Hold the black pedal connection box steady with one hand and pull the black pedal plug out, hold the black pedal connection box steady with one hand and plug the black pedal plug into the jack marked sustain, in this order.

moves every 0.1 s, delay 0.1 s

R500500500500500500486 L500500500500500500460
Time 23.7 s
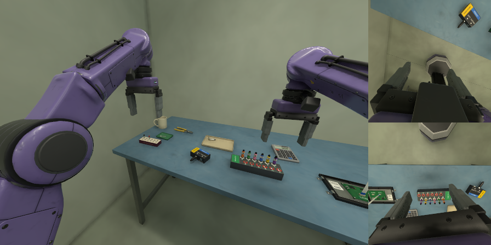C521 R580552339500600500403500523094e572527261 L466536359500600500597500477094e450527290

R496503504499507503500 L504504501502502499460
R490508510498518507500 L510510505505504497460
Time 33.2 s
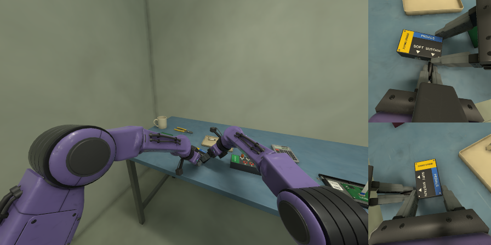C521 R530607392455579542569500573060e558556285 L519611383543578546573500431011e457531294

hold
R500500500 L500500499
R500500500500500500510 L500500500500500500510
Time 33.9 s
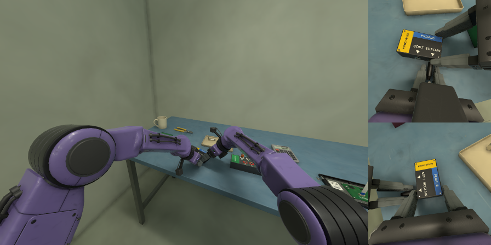C521 R530607392455579542569500573065e558556285 L520611383543578546573500431021e457531294

R503492497 L497492497
R506484494 L494484494
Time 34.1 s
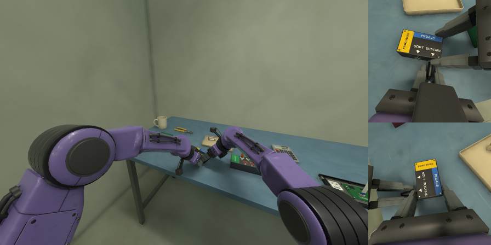C521 R530606392455579542569500573065e558556285 L519611383543578546573500431021e457531294

R510470490 L491470490
R513458488 L488458487
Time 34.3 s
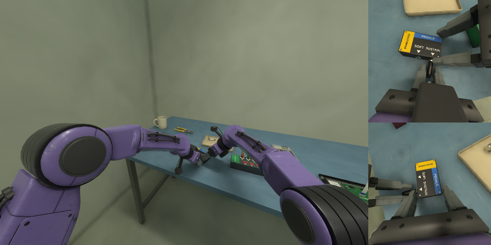C521 R531603390455579543569500573065e559553283 L518607382543578546573500431021e455529291

R513448487 L487448486
R512444488 L488445487
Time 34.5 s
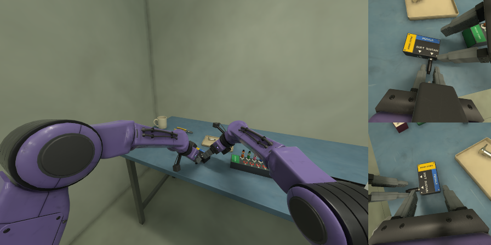C521 R533597389455579543569500573065e559551282 L517601380543578546573500432021e454527289

R509449490 L491449491
R506459494 L494459494
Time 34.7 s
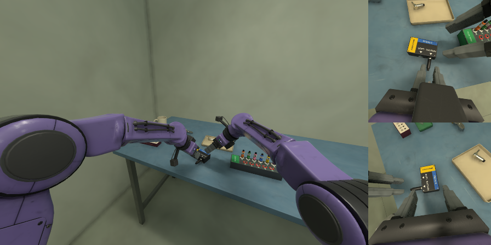C521 R535586387455579543569500573065e561546280 L514590378543578546573500432021e451522283

R503474497 L497474497
R501487499
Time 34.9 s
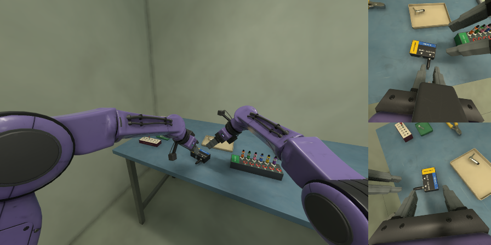C521 R536581386455579543569500573065e561545279 L514586377543578546573500432021e451522282

L500496500
hold
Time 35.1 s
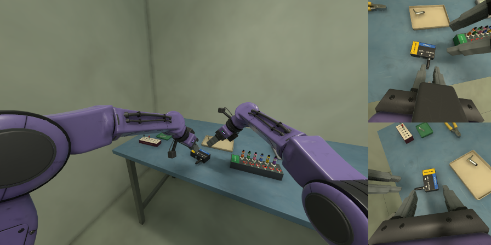C521 R536579386455579542569500573065e561545279 L513584377543578546573500432021e451521281

hold
hold
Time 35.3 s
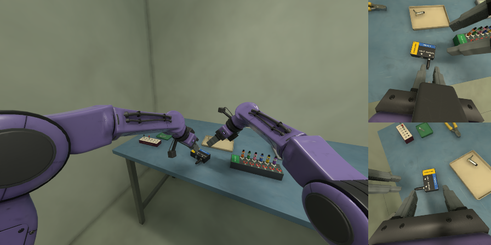C521 R536579386455579542569500573065e561545279 L514584377543578546573500431021e451521281

hold
hold
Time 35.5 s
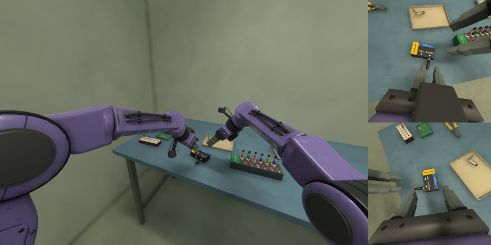C521 R536579386455579542569500573065e561545279 L514584377543578546573500431021e451521281

hold
hold
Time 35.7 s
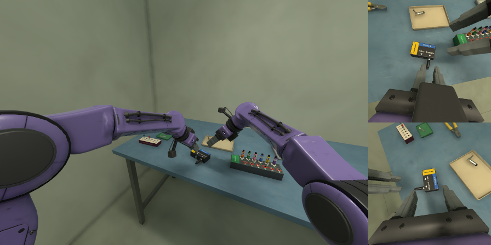C521 R536579386455579542569500573065e561545279 L514584377543578546573500431021e451521281

hold
hold
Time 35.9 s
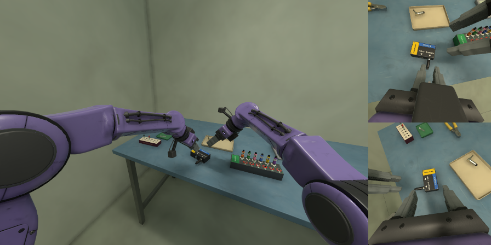C521 R536579386455579542569500573065e561545279 L514584377543578546573500431021e451521281

done
